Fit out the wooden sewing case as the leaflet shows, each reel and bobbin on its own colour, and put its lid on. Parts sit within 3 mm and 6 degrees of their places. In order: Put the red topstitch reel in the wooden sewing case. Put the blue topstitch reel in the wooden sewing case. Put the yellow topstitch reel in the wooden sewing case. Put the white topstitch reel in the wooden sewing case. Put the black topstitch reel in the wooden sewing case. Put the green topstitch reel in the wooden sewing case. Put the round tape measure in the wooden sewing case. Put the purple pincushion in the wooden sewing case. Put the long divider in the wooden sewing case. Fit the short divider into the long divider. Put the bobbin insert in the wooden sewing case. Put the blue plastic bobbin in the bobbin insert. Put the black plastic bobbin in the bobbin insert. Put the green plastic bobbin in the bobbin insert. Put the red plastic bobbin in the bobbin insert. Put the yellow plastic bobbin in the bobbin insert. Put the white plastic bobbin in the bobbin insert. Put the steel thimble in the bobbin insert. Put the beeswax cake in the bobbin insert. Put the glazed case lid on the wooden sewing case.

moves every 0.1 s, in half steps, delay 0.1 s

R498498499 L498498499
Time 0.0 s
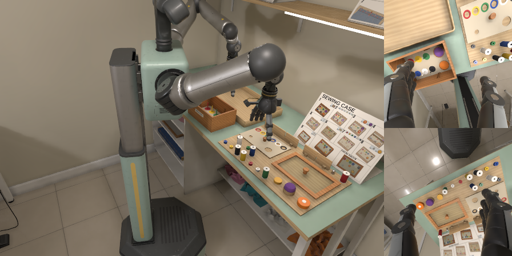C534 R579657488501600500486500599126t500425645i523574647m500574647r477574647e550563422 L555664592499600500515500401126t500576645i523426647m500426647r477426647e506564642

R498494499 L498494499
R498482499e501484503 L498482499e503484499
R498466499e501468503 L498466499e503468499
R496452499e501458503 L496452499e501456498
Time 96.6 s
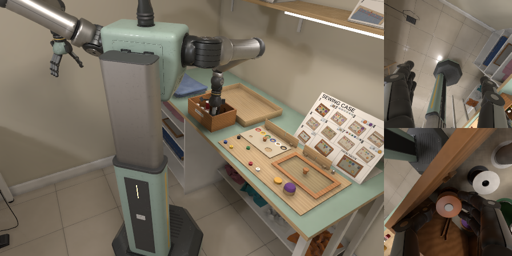C534 R537717596495597477514523596046t500469645i523527646m500532647r477527646e576600568 L341638585501600500565500576126t500576645i523426647m500426647r477426647e332538515

R501506498
hold
R501500498
hold
Rt500504500m500494499
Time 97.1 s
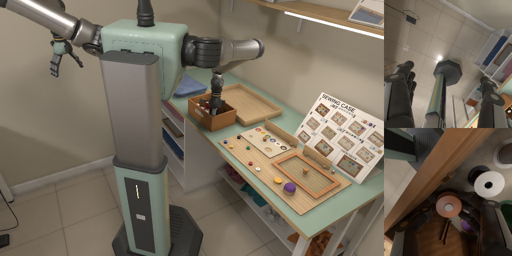C534 R537719596495597477514523596046t500469645i523527646m500532647r477527646e576601568 L341638585501600500566500576126t500576645i523426647m500426647r477426647e332538515

R500498500t500501500m500498500
R501500503t500499500m500501500
Ri500501500r500501500
Rt500499500i500502500m500501500r500502500
R501498498t500499500m500501500
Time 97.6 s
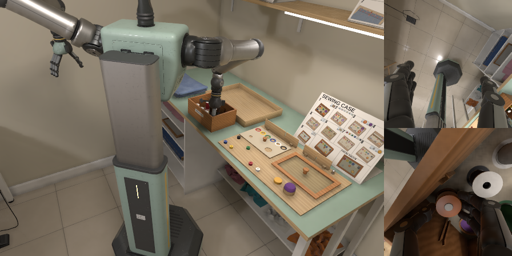C534 R537719596495597477514523596049t500468645i523527646m500534647r477527646e576601568 L341638585501600500565500576126t500576645i523426647m500426647r477426647e332538515

Rt500497500i500504500m500503500r500504500
Rt500495500i500507500m500505500r500507500
Rm500503500
Rt500497500m500501500
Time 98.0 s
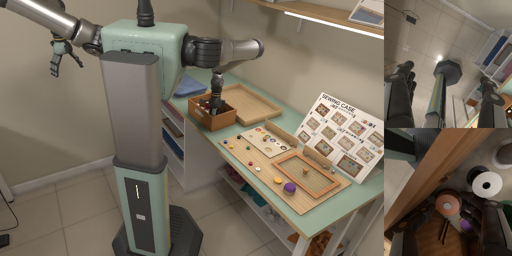C534 R537719596495597477514523596054t500465645i523532646m500537647r477532646e576601568 L341638585501600500566500576126t500576645i523426647m500426647r477426647e332538515

R501496498m500499500
R501480498
R501458498t500498500i500502500m500500499r500502500
R503434497t500497500i500503500m500501500r500503500
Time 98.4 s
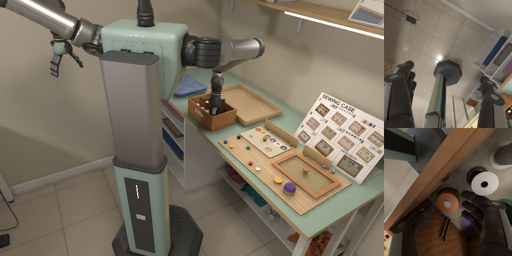C534 R537716596495597478514523596056t500463645i523535646m500537647r477535646e576600568 L341638585501600499566500576126t500576645i523426647m500426647r477426647e332538515

R503416497
R512418492e521448484
R524432481m500501500
R550450463499496502500
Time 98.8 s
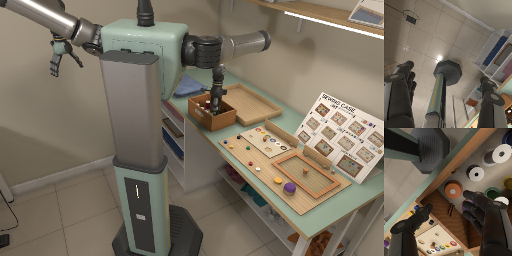C534 R539699595496597478514522596060t500461645i523538646m500538647r477538646e581591564 L341638585501600500565500576126t500576645i523426647m500426647r477426647e332538515

R573466448500492500500
R585478440500486500500
R585488438502480501500
R587494439504474500500e540484421
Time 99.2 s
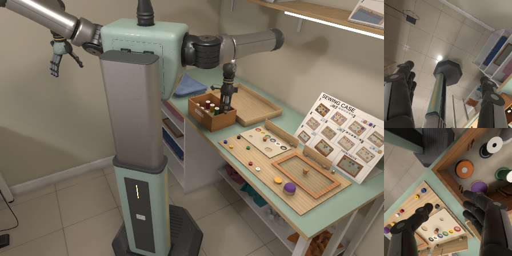C534 R554693584497598478506522597060t500460645i523538646m500538647r477538646e591585551 L341638585501600500566500576126t500576645i523426647m500426647r477426647e332538515

R587496439504468500500
R583496439504466500500
R583498437504464500500
R580500436504464500500
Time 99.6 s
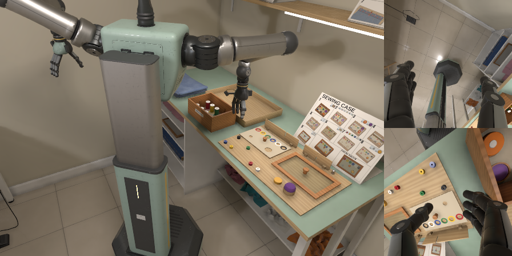C534 R571692573501598481486519597060t500460645i523538646m500538647r477538646e600583532 L341638585501600500565500576126t500576645i523426647m500426647r477426647e332538515

R576500435504464500500
R572500429504464501500
R568498423504464501500
R563498419506464502500
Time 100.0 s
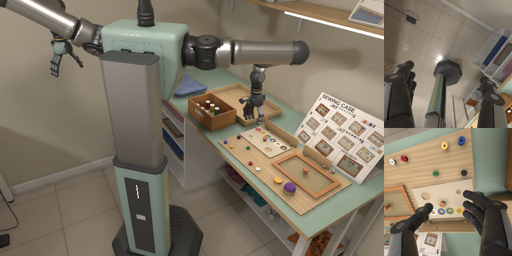C534 R590692557505599486457515589060t500460645i523538646m500538647r477538646e603585509 L341638585501600500565500576126t500576645i523426647m500426647r477426647e332538515

R558500415506464502500
R551500410504464501500e474518381
R546498406504462501500e468500387
R540498404504462501500
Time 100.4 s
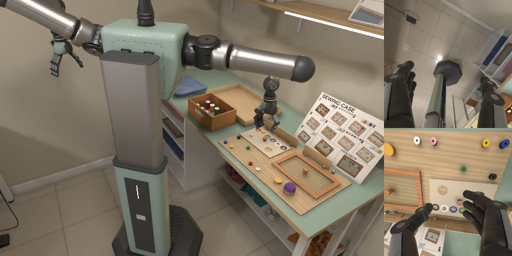C534 R601692540506599491437511577060t500460645i523538646m500538647r477538646e600590481 L341638585501600500565500576126t500576645i523426647m500426647r477426647e332538515

R535498402504464501500
R526496403504464501500
R520498401503464503500
R515500399503464503500e439488419
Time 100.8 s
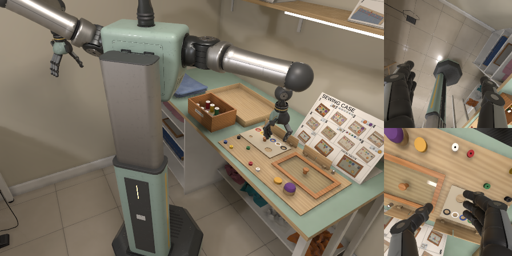C534 R610692516506600496416507553060t500460645i523538646m500538647r477538646e589589459 L341638584501600500565500576126t500576645i523426647m500426647r477426647e332538515

R511500397503464503500e437488423
R509500397502464505500e437486434
R507500396502464505500e441484446
R507506396500466504500
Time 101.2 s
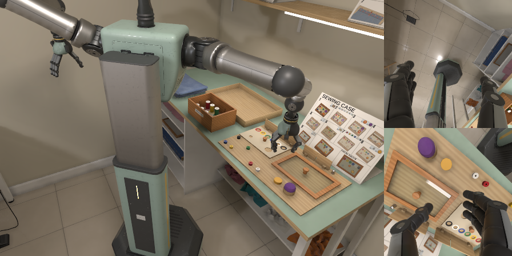C534 R612692493503600499404503529060t500460645i523538646m500538647r477538646e576586442 L341638584501600500565500576126t500576645i523426647m500426647r477426647e332539515

R506514398501472503500
R507526402501478503500e465490474
R508536411499484502500e474502479
R505548429500490500500
